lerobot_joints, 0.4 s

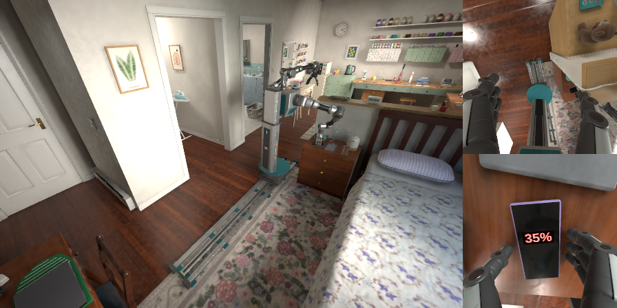R joints 69 59 -121 98 -114 45 24, 367 -366 17, -1 -1 -100, -88 -48 2, 89, tips 0 -55 145, 23 52 147, 0 52 147, -23 52 147. L joints 126 -8 -122 38 139 -99 129, 678 48 632, 0 0 -100, 0 -100 0, 126, tips 0 76 145, 23 -74 147, 0 -74 147, -23 -74 147. Torso joints 669. Base. Camera -1693 -1475 1195, 47 71 -52, 81 -58 -5
{"right_j1.pos": 69.0, "right_j2.pos": 58.7, "right_j3.pos": -121.3, "right_j4.pos": 98.3, "right_j5.pos": -114.0, "right_j6.pos": 45.4, "right_j7.pos": 24.2, "right_grip.pos": 71, "right_thumb_x.pos": 0.0, "right_thumb_y.pos": -55.1, "right_thumb_z.pos": 144.6, "right_index_x.pos": 23.0, "right_index_y.pos": 51.6, "right_index_z.pos": 146.6, "right_middle_x.pos": 0.0, "right_middle_y.pos": 51.7, "right_middle_z.pos": 146.7, "right_ring_x.pos": -23.0, "right_ring_y.pos": 51.8, "right_ring_z.pos": 146.7, "left_j1.pos": 126.3, "left_j2.pos": -7.5, "left_j3.pos": -121.8, "left_j4.pos": 38.3, "left_j5.pos": 139.3, "left_j6.pos": -99.0, "left_j7.pos": 129.3, "left_grip.pos": 100, "left_thumb_x.pos": 0.0, "left_thumb_y.pos": 75.7, "left_thumb_z.pos": 144.9, "left_index_x.pos": 23.0, "left_index_y.pos": -74.0, "left_index_z.pos": 146.6, "left_middle_x.pos": 0.0, "left_middle_y.pos": -74.0, "left_middle_z.pos": 146.6, "left_ring_x.pos": -23.0, "left_ring_y.pos": -74.0, "left_ring_z.pos": 146.6, "t1.pos": 668.8, "forward.pos": 0.0, "left.pos": 0.0, "turn_left.pos": 0.0}

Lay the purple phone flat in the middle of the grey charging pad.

{"right_j1.pos": 68.7, "right_j2.pos": 58.4, "right_j3.pos": -121.3, "right_j4.pos": 97.8, "right_j5.pos": -113.7, "right_j6.pos": 45.5, "right_j7.pos": 24.0, "right_grip.pos": 68, "right_thumb_x.pos": 0.0, "right_thumb_y.pos": -51.7, "right_thumb_z.pos": 144.8, "right_index_x.pos": 23.0, "right_index_y.pos": 49.6, "right_index_z.pos": 146.5, "right_middle_x.pos": 0.0, "right_middle_y.pos": 50.0, "right_middle_z.pos": 146.6, "right_ring_x.pos": -23.0, "right_ring_y.pos": 50.4, "right_ring_z.pos": 146.7, "left_j1.pos": 126.1, "left_j2.pos": -7.7, "left_j3.pos": -121.8, "left_j4.pos": 37.8, "left_j5.pos": 139.2, "left_j6.pos": -99.2, "left_j7.pos": 129.1, "left_grip.pos": 100, "left_thumb_x.pos": 0.0, "left_thumb_y.pos": 75.7, "left_thumb_z.pos": 144.9, "left_index_x.pos": 23.0, "left_index_y.pos": -74.0, "left_index_z.pos": 146.6, "left_middle_x.pos": 0.0, "left_middle_y.pos": -74.0, "left_middle_z.pos": 146.6, "left_ring_x.pos": -23.0, "left_ring_y.pos": -74.0, "left_ring_z.pos": 146.6, "t1.pos": 668.3, "forward.pos": -0.1, "left.pos": 0.0, "turn_left.pos": 0.0}
